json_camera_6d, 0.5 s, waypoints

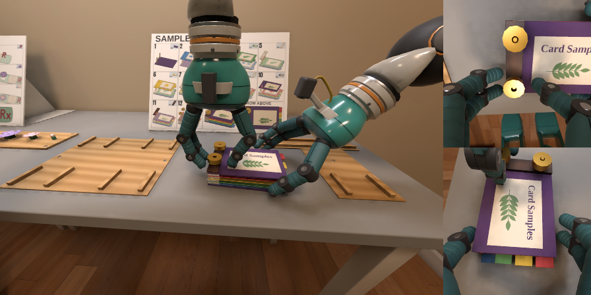R 88 29 276, -67 60 43, 3 -56 83, 99, tips 0 -59 146, 12 58 147, -12 58 146. L -8 18 254, 0 87 50, 99 9 -15, 34, tips 0 26 146, 12 -25 146, -12 -25 146. Base. Head -3 30. Camera 189, 0 -87 -50
{"right": {"position": [0.088, 0.029, 0.276], "rotation": [-0.737, -0.574, -0.356, 0.034, -0.558, 0.829], "gripper": 0.099, "thumb": [0.000, -0.059, 0.146], "index": [0.012, 0.058, 0.147], "middle": [-0.012, 0.058, 0.146]}, "left": {"position": [-0.008, 0.018, 0.254], "rotation": [0.173, -0.492, 0.853, 0.985, 0.087, -0.149], "gripper": 0.034, "thumb": [0.000, 0.026, 0.146], "index": [0.012, -0.025, 0.146], "middle": [-0.012, -0.025, 0.146]}, "base": [0.000, 0.000, 0.000], "head": [-0.052, 0.522]}

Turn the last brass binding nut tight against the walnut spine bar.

{"right": {"position": [0.088, 0.029, 0.276], "rotation": [-0.737, -0.574, -0.356, 0.034, -0.558, 0.829], "gripper": 0.072, "thumb": [0.000, -0.048, 0.146], "index": [0.012, 0.047, 0.146], "middle": [-0.012, 0.046, 0.147]}, "left": {"position": [-0.008, 0.019, 0.255], "rotation": [0.173, -0.491, 0.854, 0.985, 0.091, -0.147], "gripper": 0.033, "thumb": [0.000, 0.025, 0.146], "index": [0.012, -0.024, 0.147], "middle": [-0.012, -0.025, 0.146]}, "base": [0.000, 0.000, 0.000], "head": [-0.052, 0.522]}
